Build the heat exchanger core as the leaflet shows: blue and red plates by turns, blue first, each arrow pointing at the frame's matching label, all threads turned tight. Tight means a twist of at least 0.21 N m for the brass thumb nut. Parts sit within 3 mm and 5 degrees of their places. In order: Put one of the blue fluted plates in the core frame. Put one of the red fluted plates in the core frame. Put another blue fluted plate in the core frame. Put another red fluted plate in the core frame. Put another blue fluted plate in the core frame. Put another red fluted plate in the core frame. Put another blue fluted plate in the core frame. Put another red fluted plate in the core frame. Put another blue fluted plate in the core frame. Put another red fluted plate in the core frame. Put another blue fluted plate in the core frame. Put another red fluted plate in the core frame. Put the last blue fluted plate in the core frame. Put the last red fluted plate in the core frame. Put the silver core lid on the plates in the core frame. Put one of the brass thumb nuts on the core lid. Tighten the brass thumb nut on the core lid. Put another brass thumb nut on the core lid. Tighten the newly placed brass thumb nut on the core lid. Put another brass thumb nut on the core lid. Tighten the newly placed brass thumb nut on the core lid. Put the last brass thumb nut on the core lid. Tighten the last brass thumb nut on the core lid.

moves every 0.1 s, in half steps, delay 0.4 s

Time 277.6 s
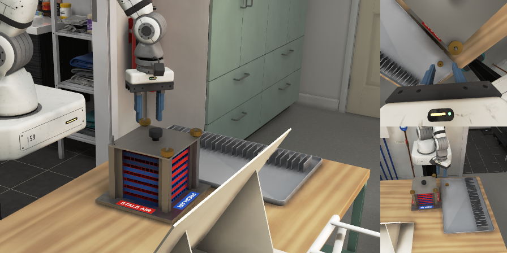C520 R478631607500600498414499448042e425499617

R495554515502464500500
R497534506502484500500
R498516502
hold
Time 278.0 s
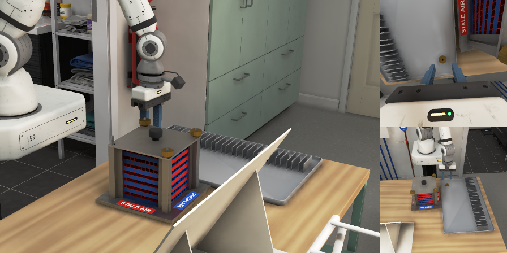C520 R478645616500600499455499411042e437505620

hold
R500498500500500500500
hold
hold
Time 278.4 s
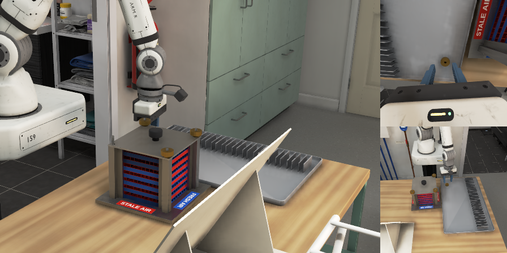C520 R478652617500600500466500406042e441508620

R501510496
R499520494
R499532492
R501538494
R500536498
R500526500
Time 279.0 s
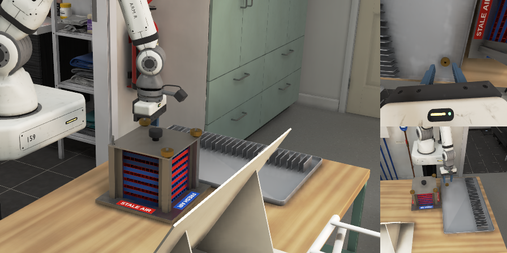C520 R478653617500600500466500406042e442509619

R500512500
R500504500
hold
R500500500500500500480
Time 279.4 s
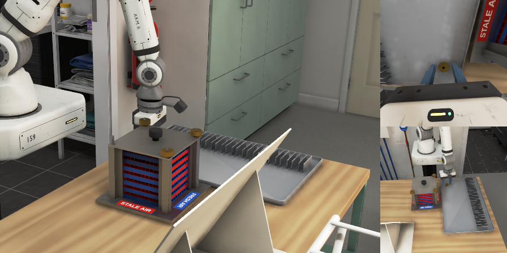C520 R478661616500600500466500406042e448514618

hold
hold
hold
hold
hold
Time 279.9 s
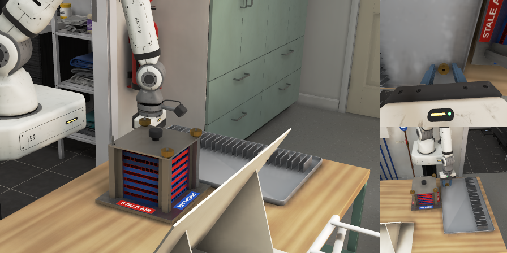C520 R478661616500600500466500406038e449515618

R500500500500500500493
R500500500500500500504
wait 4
R500486500
R498468500500496500490
R491442494500476500500
R484422487500452500500
R476412474500430500500
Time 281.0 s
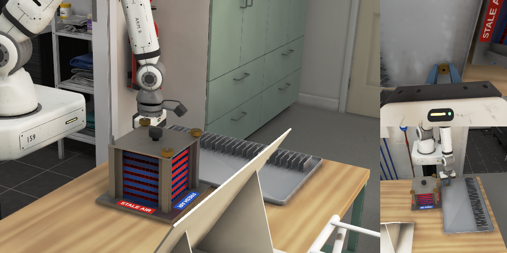C520 R478661616500600500466500406027e448514618

R467410464498416502500
R463414454498410502500
R460418447498408502500
R457424440500408502500
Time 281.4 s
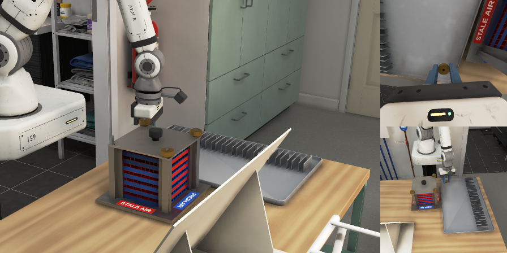C520 R476648614500600500489500401027e434504618

R456430434500408502500
R461440429500408502500
R468452424500406502500
R476464419500406502500
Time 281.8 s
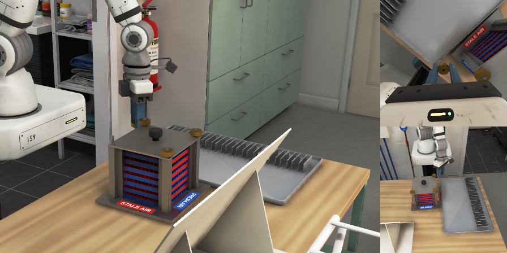C520 R468631604500600498550498414027e413495616

R483474414500408502500
R490486411500408502500
R496494410500408502500
R497500417502418502500
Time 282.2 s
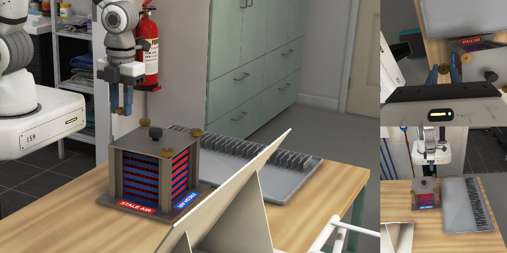C520 R460618587501600499596499471027e402492615

R497502429502432500500
R498506451500452500500
R499508469500470500500
R502506486500484500500
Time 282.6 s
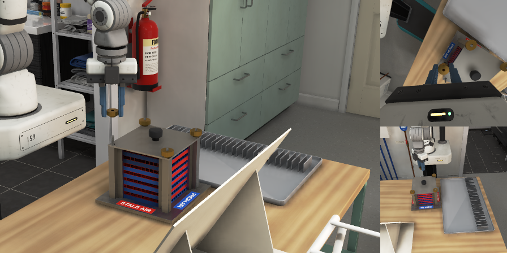C520 R458616572500600500596500527027e404493609

hold
hold
hold
hold
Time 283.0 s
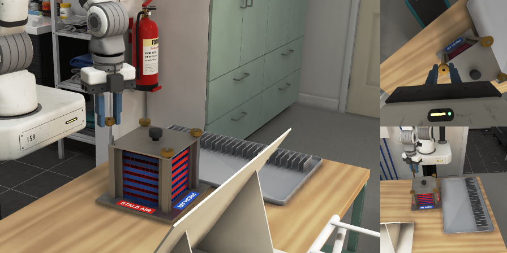C520 R458617562500600500583500555027e406495605

hold
R500502498
R503504494
R503506492
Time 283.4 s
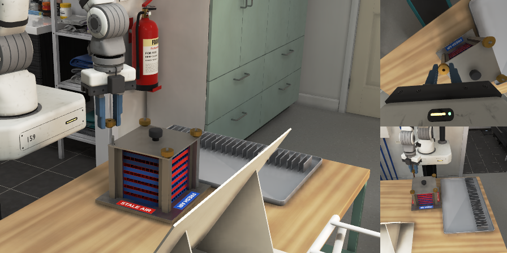C520 R458618562500600500583500556027e406495605

R503506492498500498500
R503504492
R503504494
R505504495
R505506493
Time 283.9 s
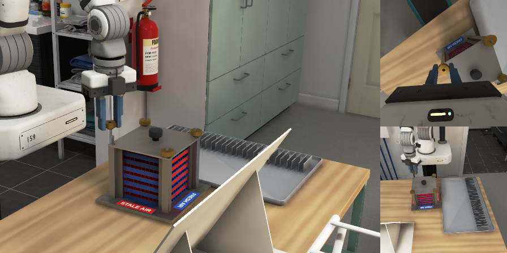C520 R459619561500600500583500556027e408495603

R505506493
R503506492
R503506496
R500508498
